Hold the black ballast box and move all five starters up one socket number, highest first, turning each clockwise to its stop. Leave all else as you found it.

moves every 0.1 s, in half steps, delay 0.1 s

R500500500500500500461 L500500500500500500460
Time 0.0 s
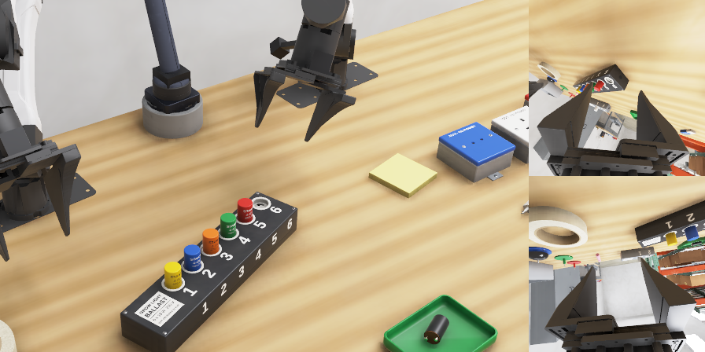C536 R435671444548566442580495560075 L507674514470581451591541511075

R507498504501500502500 L501500498501500502460
R520496511503498503500 L501502491499498504460
R541496523506494506500 L505502482497496511460
R564500537510492512500 L506502473495494516472
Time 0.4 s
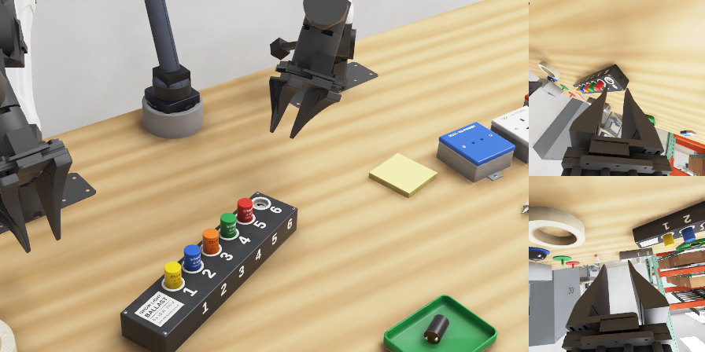C536 R437671445547567443579495561036 L507675513468581450590542512017

R582500548511490515500 L509504468496492520500
R589500552513490517500 L508508464497492524500
R590500554513490517500 L509510462497490526500
R588500555513488517500 L512510463495490525500
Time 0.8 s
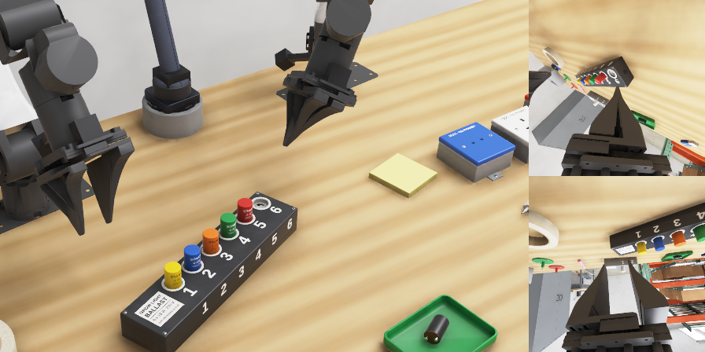C536 R453671455544576452576497565036 L509675506460574446582555514000

R588504555513488517500 L510512465495490525500
R589508552516488518500 L510514465495492525500
R591510552516488518500 L510518465497492524500
R592510554516488518500 L511518467495490525500
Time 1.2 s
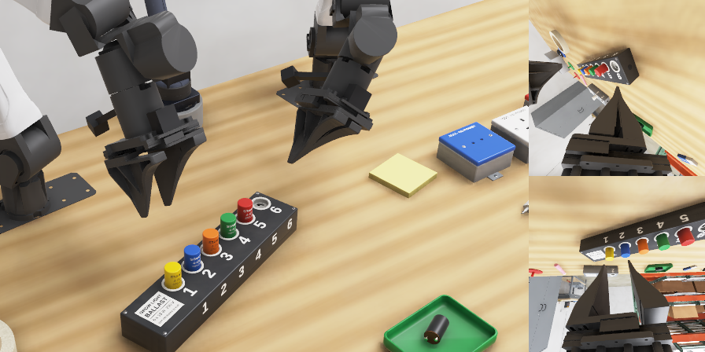C536 R471672465538585462571499570036 L511677499452564440571568517000

R592512554513488517500 L510520470496490526500
R591518552513488517500 L510522470496492526500
R582524548513488517500 L508522470496492522500
R565524543513490515500 L508520477498492520500
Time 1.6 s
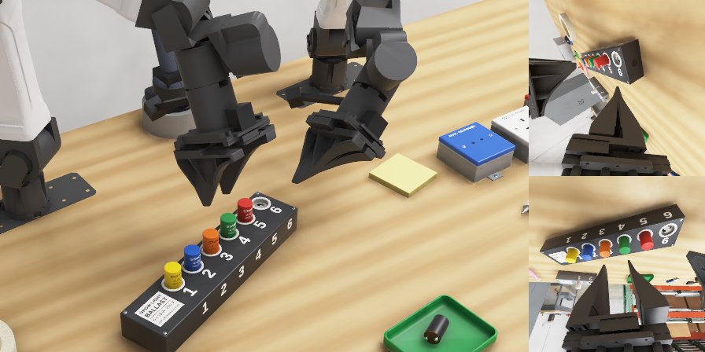C536 R489675475532591473565500576036 L513681493446553435558580518000

R548520535510492512500 L505516484498494515500
R534512523507496508500 L505514490499496511500
R519508513504498505500
R508504506 L502506499
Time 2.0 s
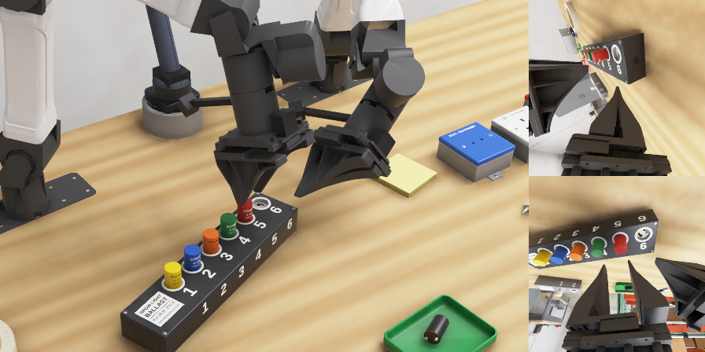C536 R498678481526594480562500578036 L514683490444547432550585518000

L502504499501500502500
hold
hold
hold
R498496507 L496494501501500502500
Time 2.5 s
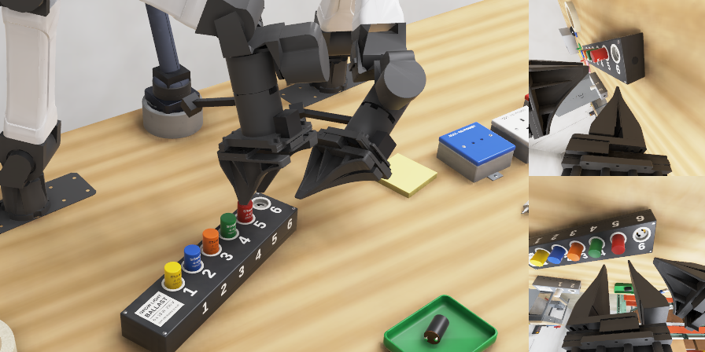C536 R498679481526594480562500578036 L514684489444547432549585518000

R493496511504502499500 L490490501502500506500
R490508514506506498500 L483494499502500508500
R490524514507508496500 L475504499503502510500
R492534509507508496500 L477520499503502510500
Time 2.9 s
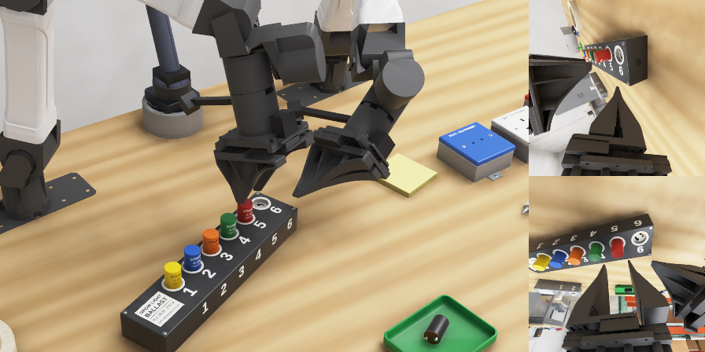C536 R497680483526595481564498577036 L512683489443546432546586520000

R497536505505506494500 L488536502505502511500
R502528501503506495500 L495534504
R502520499503504497500 L493524504504502505500
R502510499
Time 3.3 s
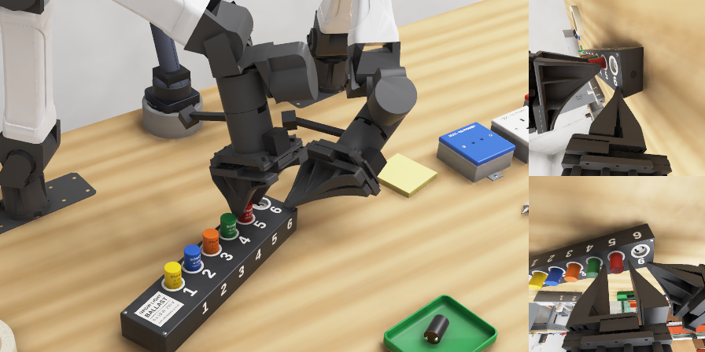C536 R496686484527595483567494574036 L510687489440544434542588521000

L497512503
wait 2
L501524510508498500500
L503546518516496497500
L506568527524494497500
L505586538534492494500
L505594543538492493500
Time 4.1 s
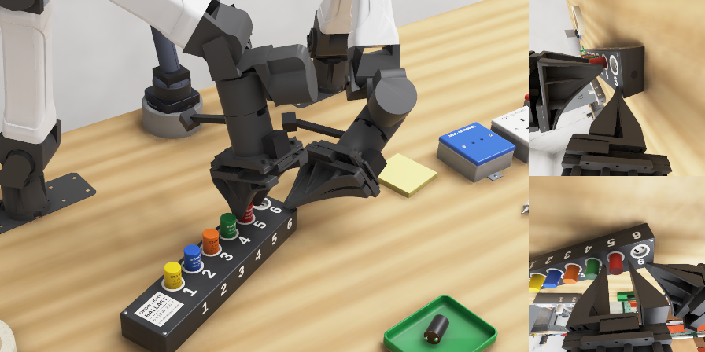C536 R497687484528595483567493574036 L510688489440543433542589520000

L509596543
hold
hold
R498504501501500502478
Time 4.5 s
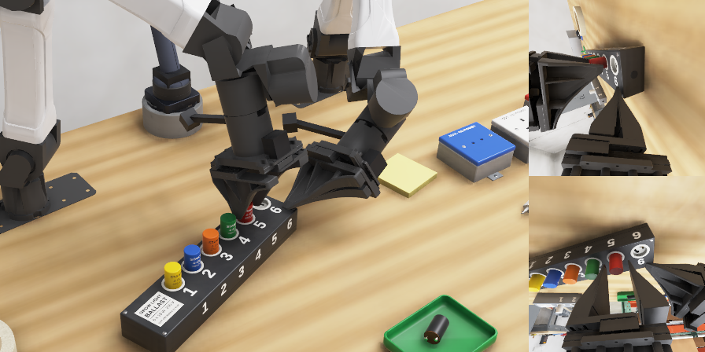C536 R497687484528595483567493574036 L510688489439543433541589519000

hold
hold
hold
R501502502500486500500
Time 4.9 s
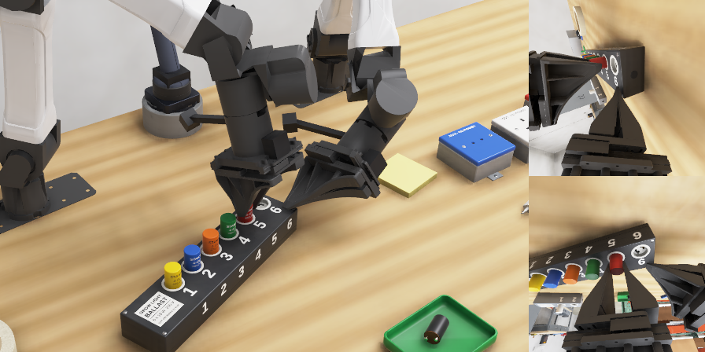C536 R497687484528595483567493574020 L510688489439543433541589519000

R501498502499460498500
R501496502499430496490
R501496504499406496500
R499498504496396495500
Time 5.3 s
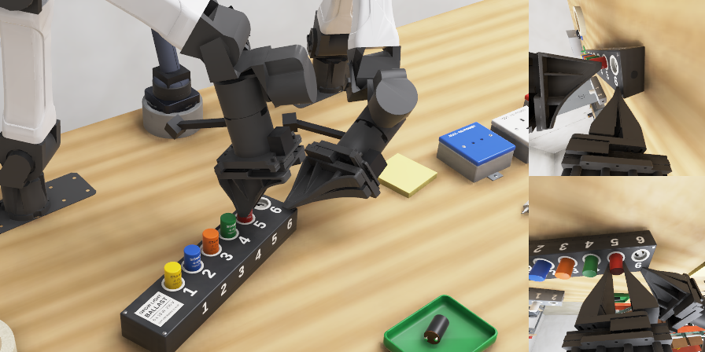C536 R497687484532594490548493587020 L510688489439543433541589519000

R499502504496394495500
R499502504498410494500
R501500502499436496500
R501496502499458498500
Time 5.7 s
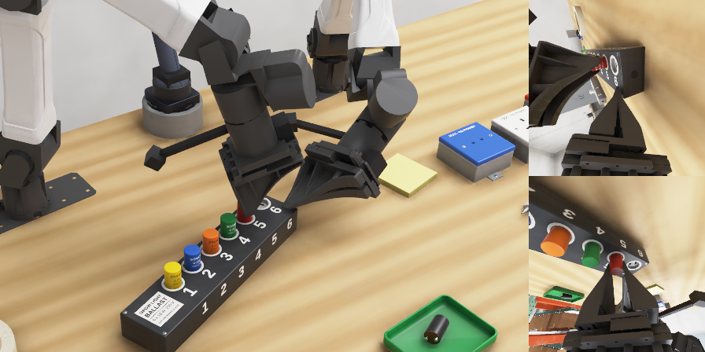C536 R496686485534593513477495597020 L510688489439543433541589519000

R500490500500474500500
R500482500
R500472500500498500500
R498470501500506500500
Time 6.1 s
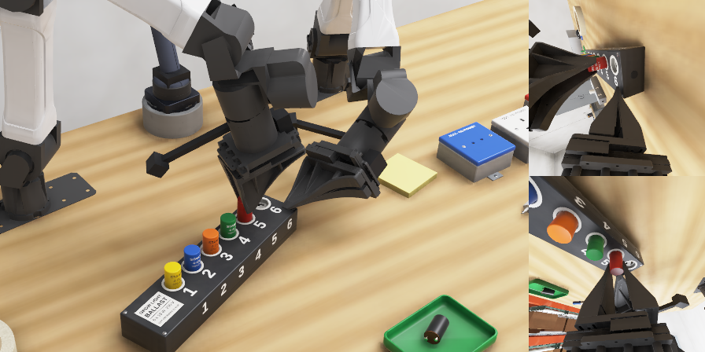C536 R496684485531593518463495593020 L510688489439543433541589519000

R500472500501510498500
R503478503503510495500
R507484508503506491500
R512490513507502483500
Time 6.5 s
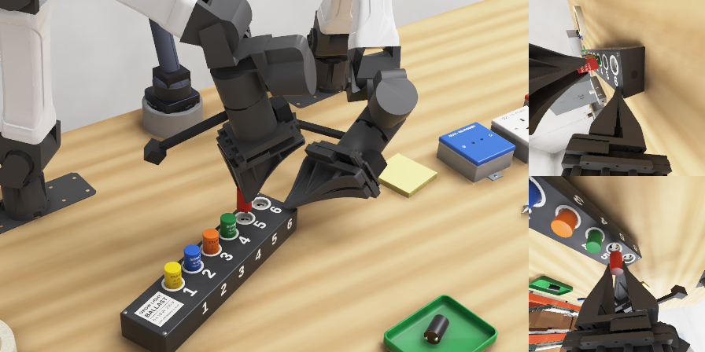C536 R496680486533593517467494594020 L510688489439543433541589519000

R518496524511502476500
R521504533512502478500
R520512532509502483500
R518516526507500489500
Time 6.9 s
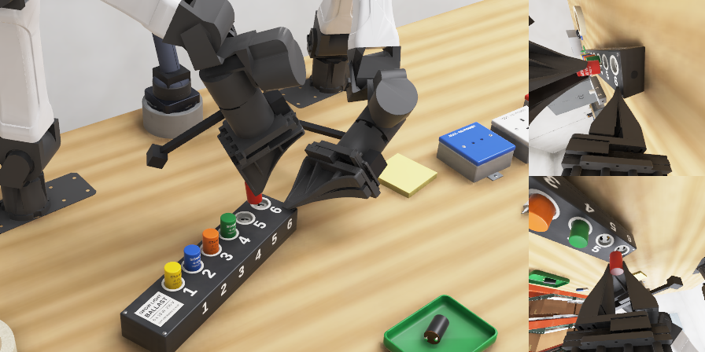C536 R499680490546586523468492594020 L510688489439543433541589519000

R511516515
R504510507501500498500
hold
hold
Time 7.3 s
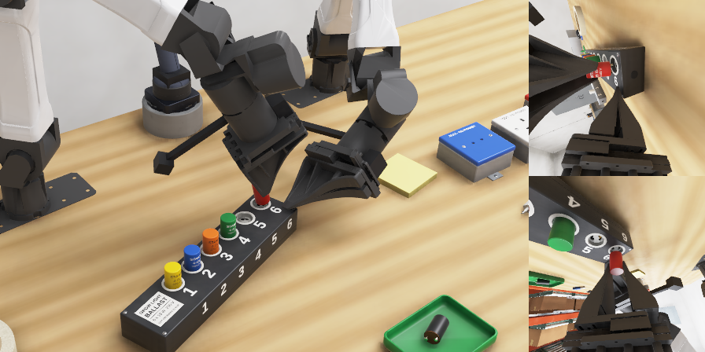C536 R501683493549584524467492594020 L510688489439543433541589519000

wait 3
R501504504
R500508506501498498500
R499508504
R496506501
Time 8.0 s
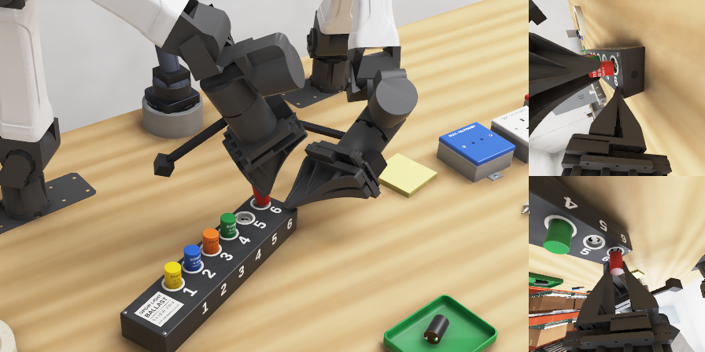C536 R501684493549583525467491594020 L510688489439543433541589519000

R493504498
R493504496498498501500
R495510497495498510500
R501516502491500519500
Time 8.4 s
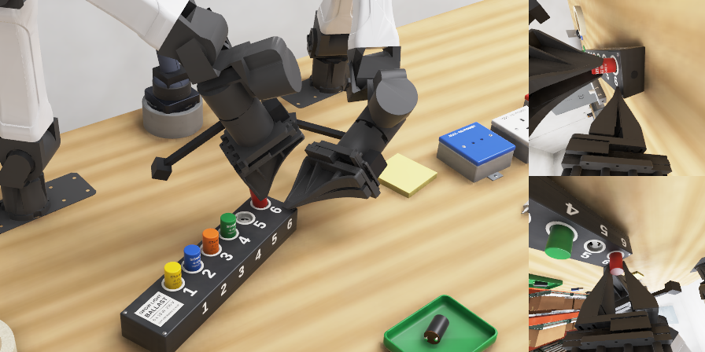C536 R500684493549584525466492594020 L510688489439543433541589520000

R502518501488502529500
R502516501486500529500
R502516499489500520500
hold
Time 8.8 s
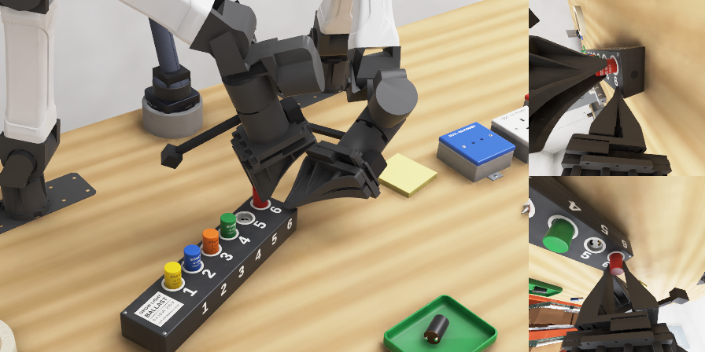C536 R501686494537591519467494594020 L510688489439543433541589520000

hold
R499506498500530506500
R501504498502562508500
R503504497503590510500
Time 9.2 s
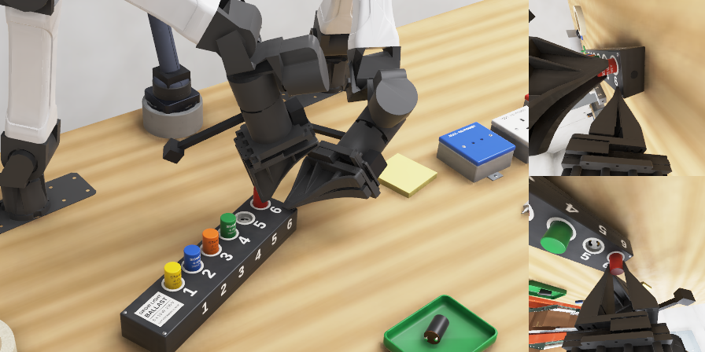C536 R501686494535593514479494598020 L510688489439543433541589519000

R503504495502602508500
R503506495504608507500
R503508495504602505500
R503508495504580505500
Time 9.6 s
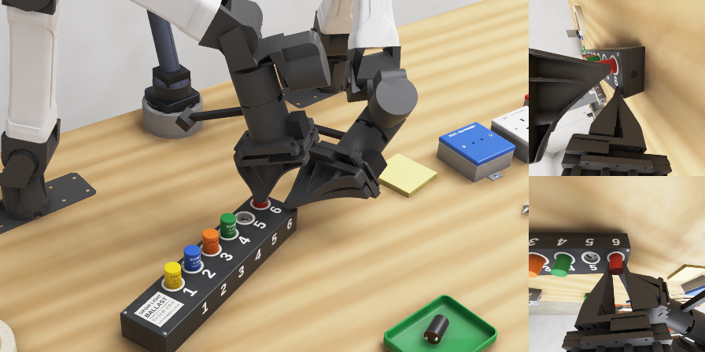C536 R502686493533594492545492589020 L510688489439543433541589519000

R503508497503554503500
R502508499502528501500
R502508499502514501500
hold
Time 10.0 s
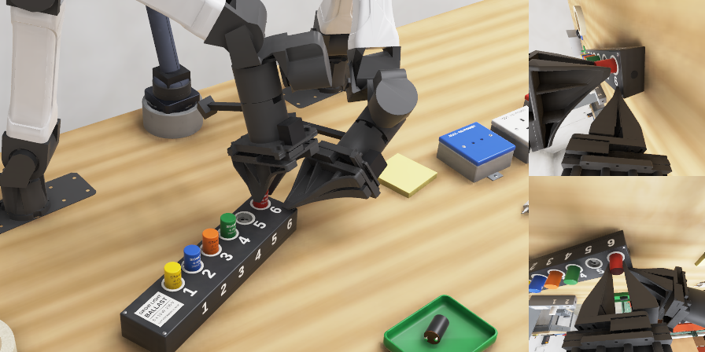C536 R502687492528595484569492572020 L510688489439543433541589519000

hold
R502506501500506500516
R502504499500504500500
R501502498
R501498502502502501500
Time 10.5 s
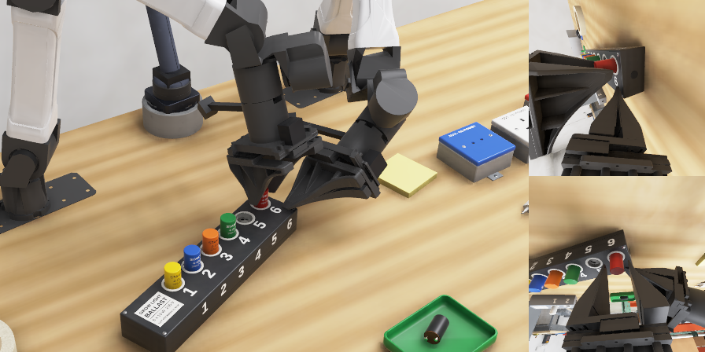C536 R502687492528595483569493572036 L510688489439543433541589519000

R501478502
R499458498500502500500
R487456479499504498500
R471468459499508498500
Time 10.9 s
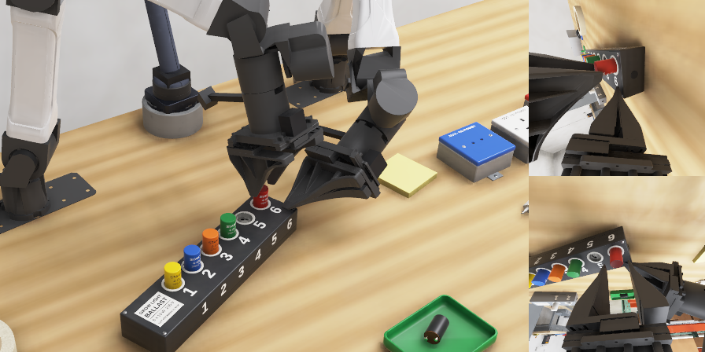C536 R502682492527595484569493572036 L510688489439543433541589519000

R456484438502510499500
R451496434502510499500
R458508444502508499500
R469514461
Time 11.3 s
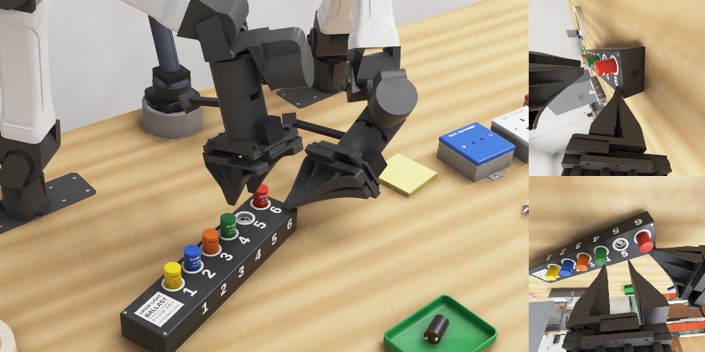C536 R494679480526595482573492568036 L510688489439543433541589519000

R485526479500502500500
R494534494
R499534498
R499532498
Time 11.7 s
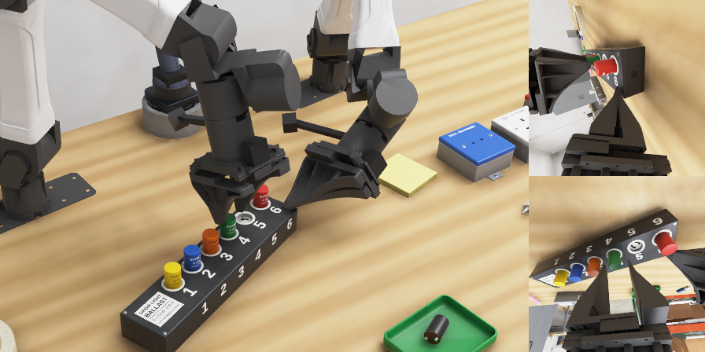C536 R491684476526595482574492567036 L510688489439543433541589519000

R500522500
hold
hold
R500504500500500500478
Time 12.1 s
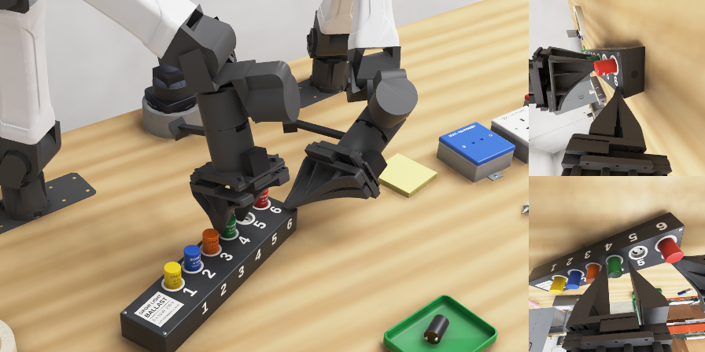C536 R491687476527595482574492566036 L510688489439543433541589519000

hold
hold
R503502503
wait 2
R501500504501472498490
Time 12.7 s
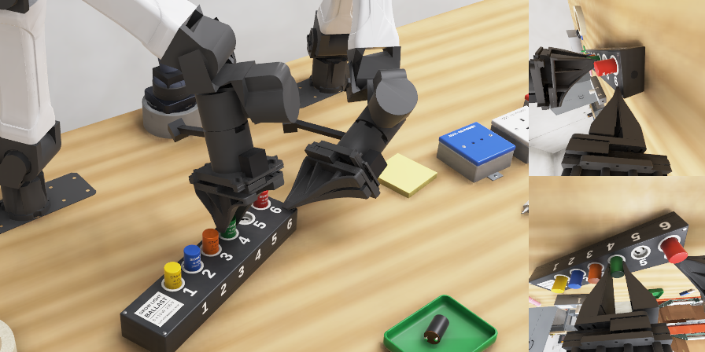C536 R491687476526595481574493566020 L510688489439543433541589519000

R502498506499442496500
R500496506499414496500
R500496506499400496500
R500500506498394494500
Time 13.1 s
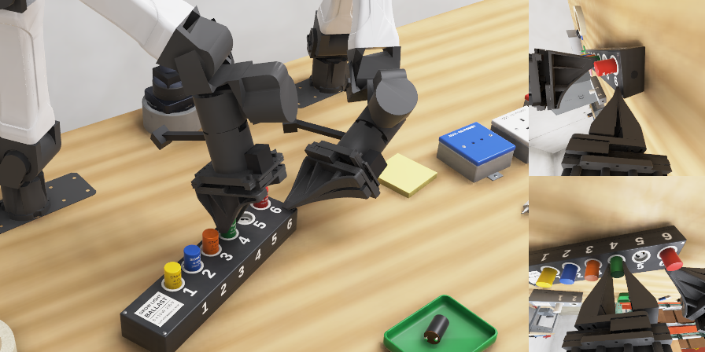C536 R490687475531594489550493586020 L510688489439543433541589519000

R500502506498400494500
R502502506499422496500
R502498506499446498500
R504494505501466498500
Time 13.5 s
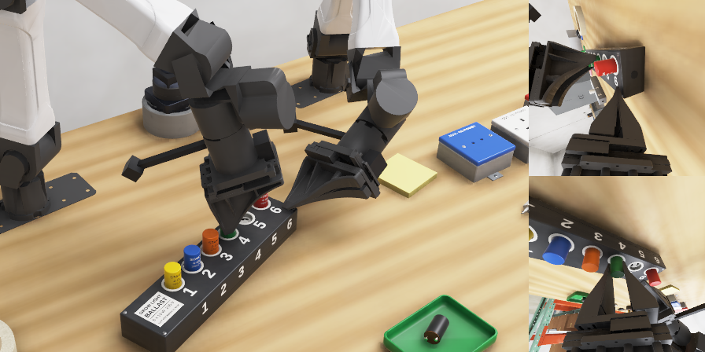C536 R490687476535593508489495599020 L510688489439543433541589519000

R503486503501478498500
R504476505501492498500
R504470505502502499500
R503470503502508499500
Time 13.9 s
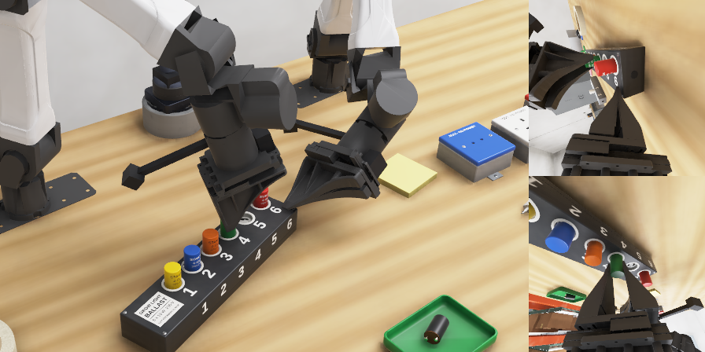C536 R490685476533593514472496596020 L510688489439543433541589519000

R503476503500510500500
R505484509497506505500
R508494514495504510500
R516500524491502517500
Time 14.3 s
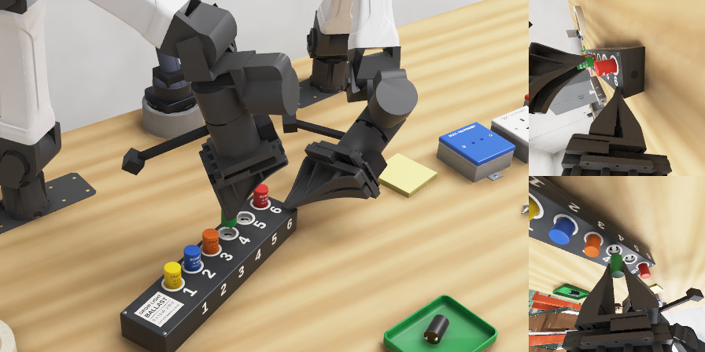C536 R490681477532594512478495597020 L510688489439543433541589519000

R520506532489502524500
R523514533491502524500
R519518528493502517500
R510516518497500509500
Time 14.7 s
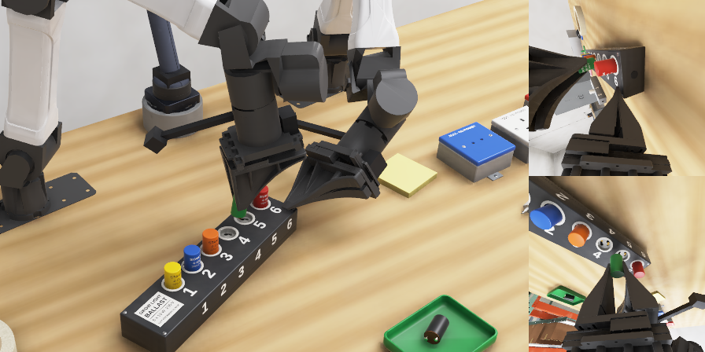C536 R494682482520598505479499598020 L510688489439543433541589519000

R505510509
R501506504
hold
hold
hold
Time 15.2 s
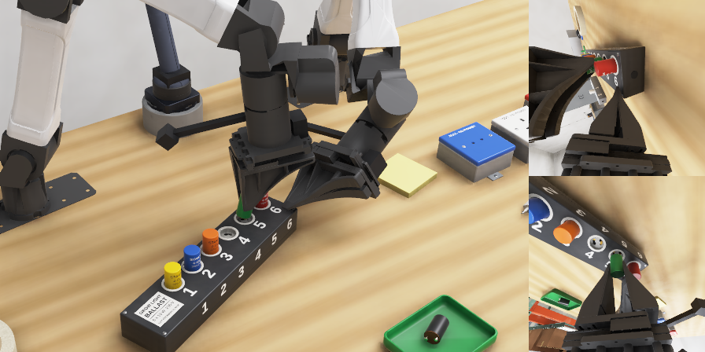C536 R495685485516599504479500598020 L510688489439543433541589519000

hold
R498508499
R498512499501500502500
R499514502
R504510505
R507508502
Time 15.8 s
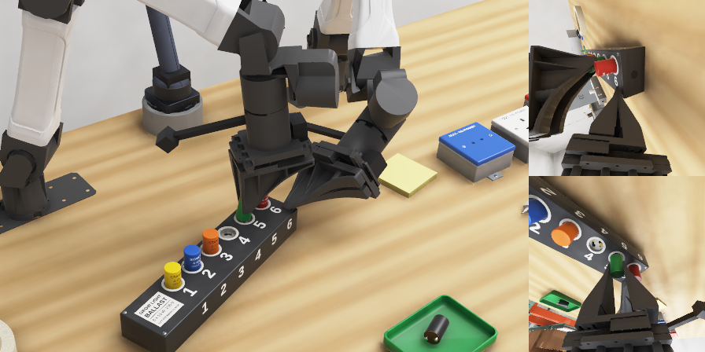C536 R495686485516599504479499598020 L510688489439543433541589519000

R509508503
R507506502505500490500
R502504499510500478500
R500510500514498471500
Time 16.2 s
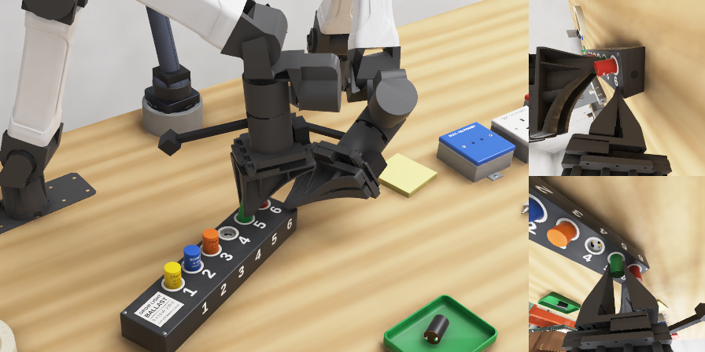C536 R496687485516599505480499598020 L510688489439543433541589519000

R498514501515498473500
R498514501509498483500
hold
hold
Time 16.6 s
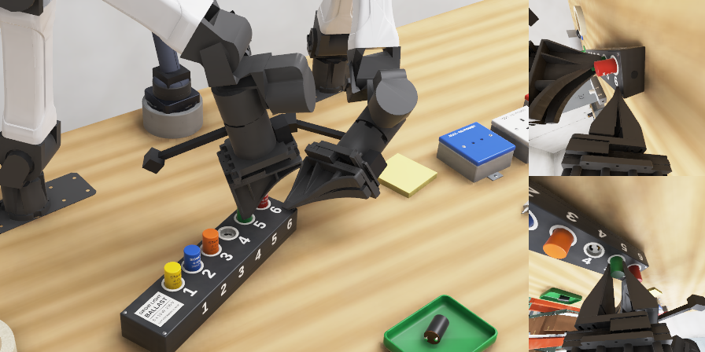C536 R495687485533594512479495598020 L510688489439542433541589519000

R501510504502528501500
R503508503502560501500
R504506499503590503500
R504508499506602505500
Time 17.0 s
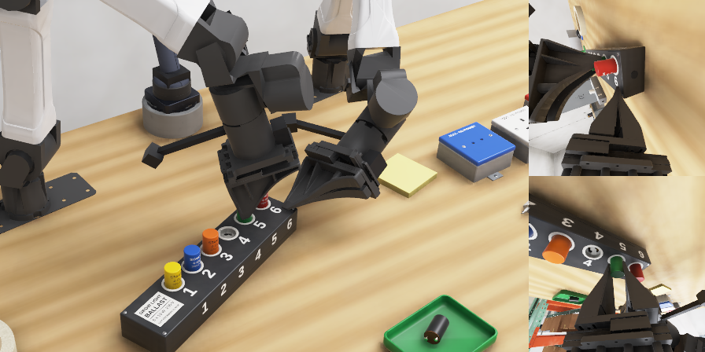C536 R495687485534594507497494600020 L510688489439542433541589519000

R504510499506606505500
R504512499503602503500
R502512499503580503500
R502512499503554503500
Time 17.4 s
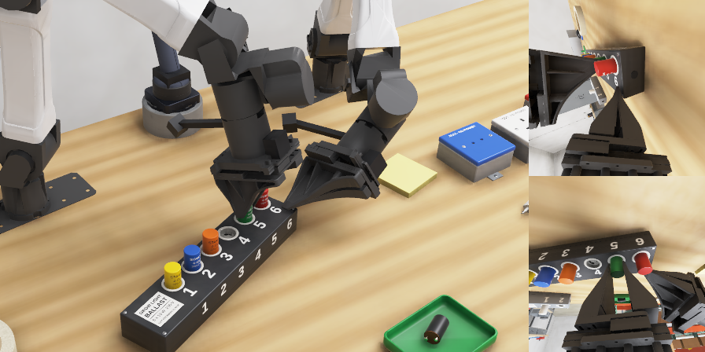C536 R496687485531595489555492583020 L510688489439542433541589519000

R502512501503530503500
hold
R501510502
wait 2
R502506501500508500516
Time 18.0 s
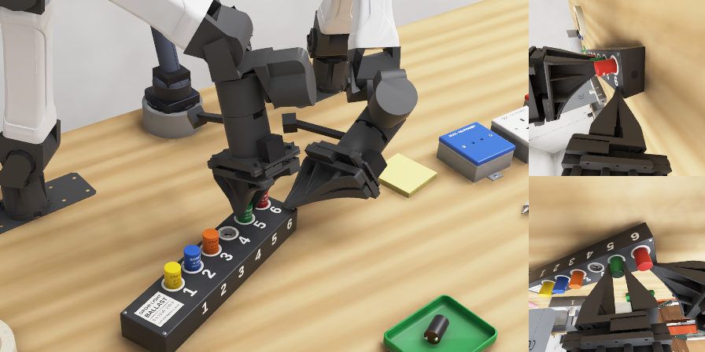C536 R496688484525595481576493564020 L510688489439542433541589519000

R502500499500504500500
R499500498
R501496502500502500500
R502474499
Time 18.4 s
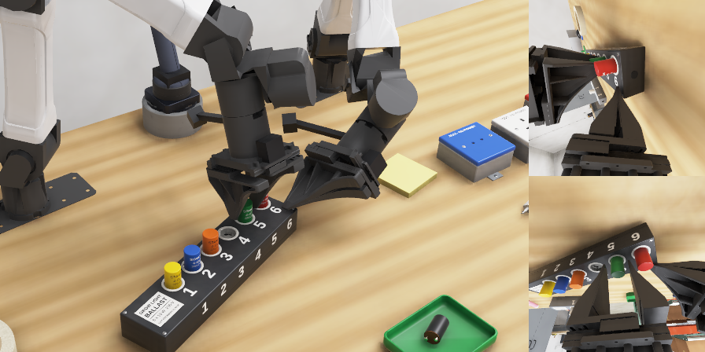C536 R496687484525595481576493564036 L510688489439542433541589519000

R498452492
R489448478501504498500
R476464457501508498500
R462482436502510499500
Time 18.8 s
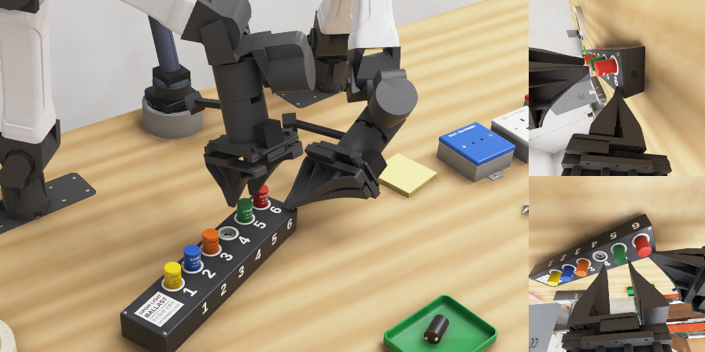C536 R494680481525595481577493563036 L510688489439542433541589519000

R458494429500512500500
R462502438500510500500
R473512458
R485526477502502499500
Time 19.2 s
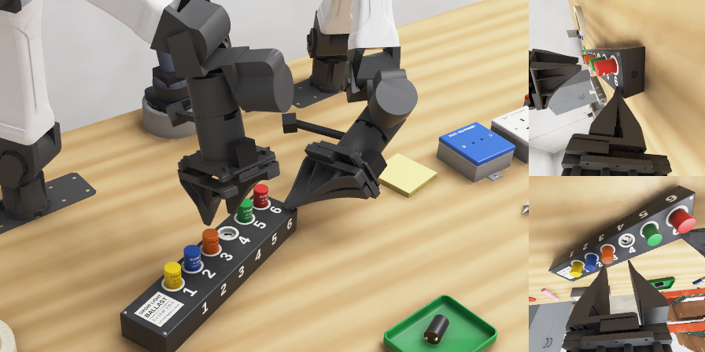C536 R487679469523595479581493558036 L510688489439542433541589519000

R493536492
R499538498
R501534502
R499522502
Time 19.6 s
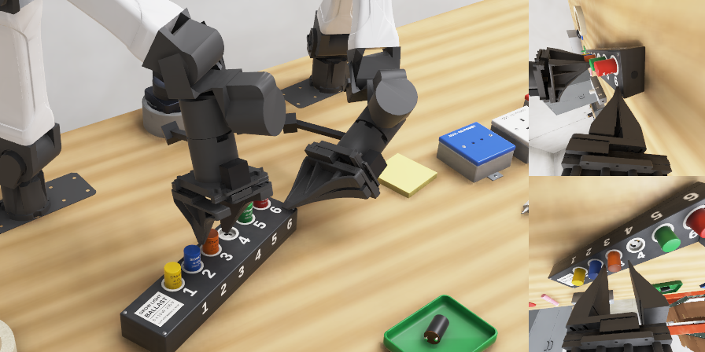C536 R486686467523595479582492557036 L510688489439542433541589519000

hold
hold
R501504502500500500478
hold
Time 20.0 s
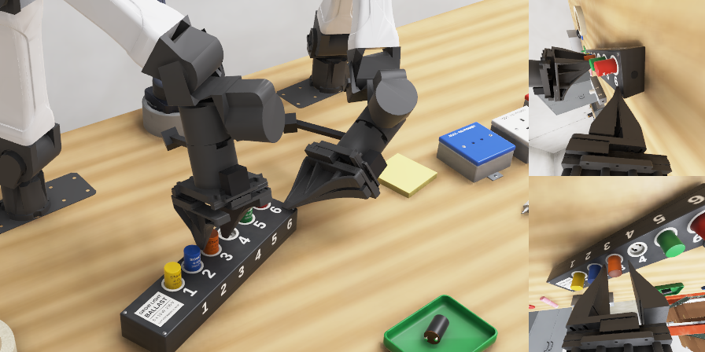C536 R486687467523595479582492557036 L510688489439542433541589519000

hold
hold
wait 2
R503500503501472498490
R504496505499444498500
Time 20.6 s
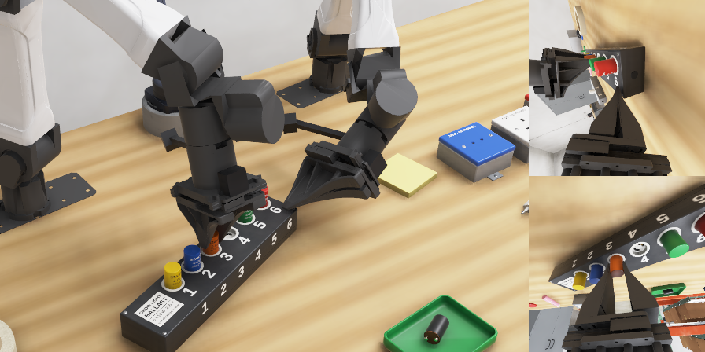C536 R486687466523595479581493558020 L510688489439542433541589519000

R504496507499416496500
R502496506498400494500
R500498508496392495500
R499500509496398495500
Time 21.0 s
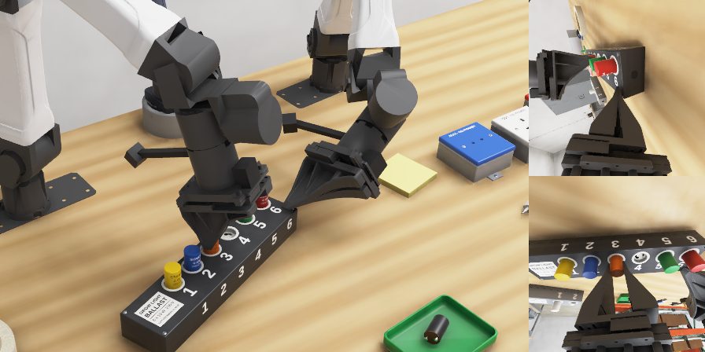C536 R485687467532594493537494593020 L510688489439542433541589519000

R500500506498422494500
R500498506501446496500
R502492508501468498500
R502486508502478499500
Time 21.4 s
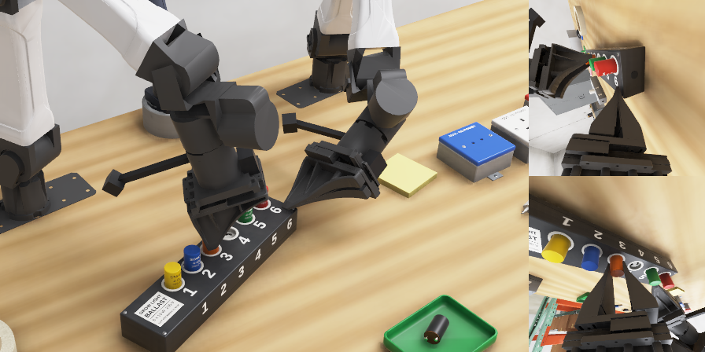C536 R485687467534594507490496599020 L510688489439542433541589519000

R501478504502492499500
R503472503502502499500
R501472504502508499500
R501476504502510499500
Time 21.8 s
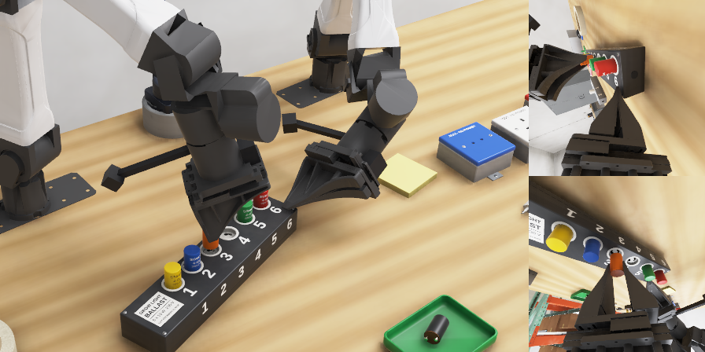C536 R485683468534594509486496599020 L510688489439542433541589519000

R507486508499506504500
R513496515495502510500
R520502525489502520500
R520508532487502525500
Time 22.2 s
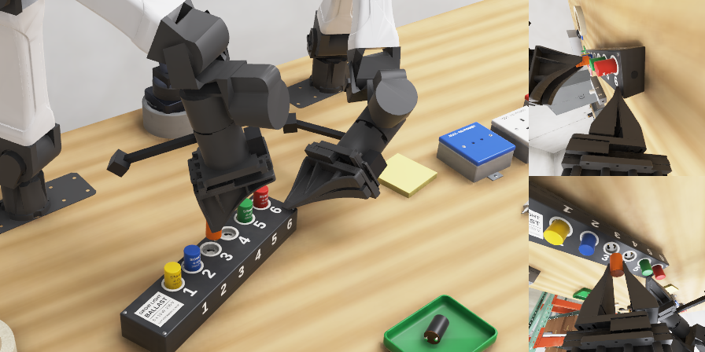C536 R486681469531595507490496599020 L510688489439542433541589519000

R520514532490502522500
R516516526495502516500
R512514517497502509500
R505510509
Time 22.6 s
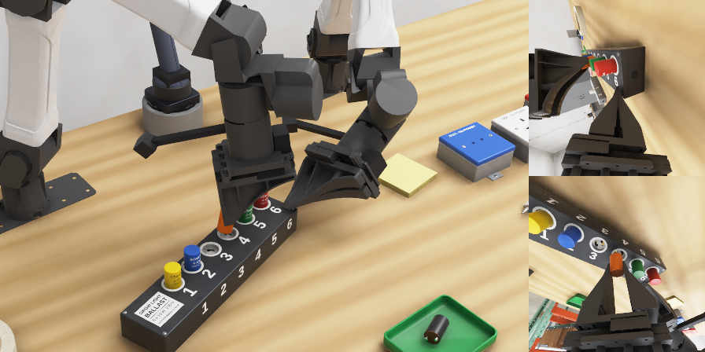C536 R490684476517599500492502600020 L510688489439542433541589519000

R501506504
hold
hold
R499504502501500502500
hold
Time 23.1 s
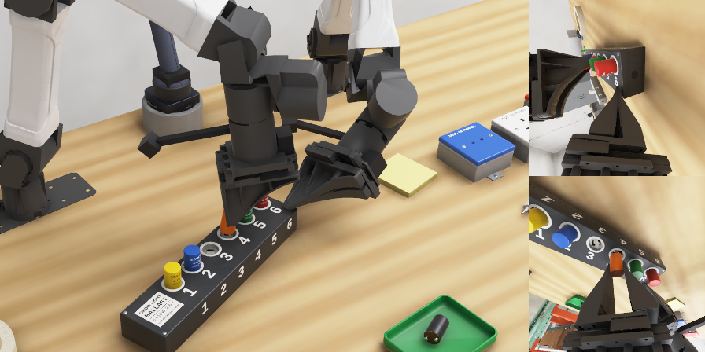C536 R491685476517599499492502600020 L510688489439542433541589519000

hold
hold
R498506501
R496510501501498502500
R499512502
